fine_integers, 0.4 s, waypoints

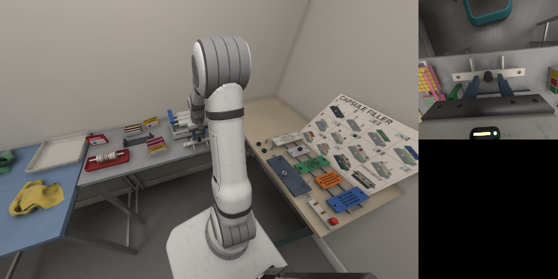R 510 -101 70, 1 0 -100, 16 99 0, 41. Camera -6 112 634, 61 -33 -72, -47 -88 0
51004,-10103,6992,2444,31226,18,4137

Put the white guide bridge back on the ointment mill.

51047,-10104,5247,2435,31221,-9,137
